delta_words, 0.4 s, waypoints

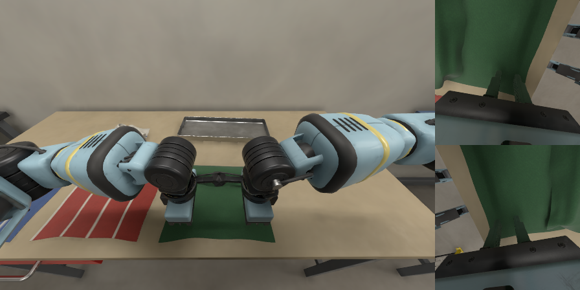R 82 398 161, 0 100 2, 0 -2 100, 27. L -76 399 162, 0 100 2, -1 2 -100, 27. Base. Head 0 43. Camera 1293, 0 68 73, 100 0 0

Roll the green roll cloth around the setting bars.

R left 1 down 22 near 31 tipnear 1 L down 22 near 31 tipnear 1 E500501
